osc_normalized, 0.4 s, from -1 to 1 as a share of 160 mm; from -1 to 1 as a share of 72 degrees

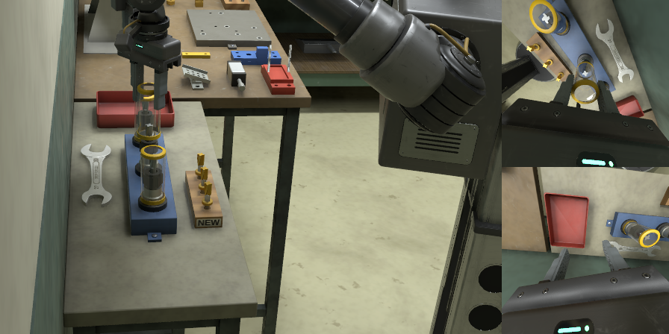R 649 -187 198, 0 0 -100, -60 80 0, 62. L 552 60 190, 0 -1 -100, 88 -47 0, 42. Base. Camera 210 1352 786, 10 -87 -48, -99 -15 7

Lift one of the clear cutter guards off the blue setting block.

[0.000, 0.000, 0.000, 0.000, 0.000, 0.000, -0.12, -0.162, -0.205, 0.054, 0.000, 0.000, 0.000, 0.42, 0.000, 0.000, 0.000]
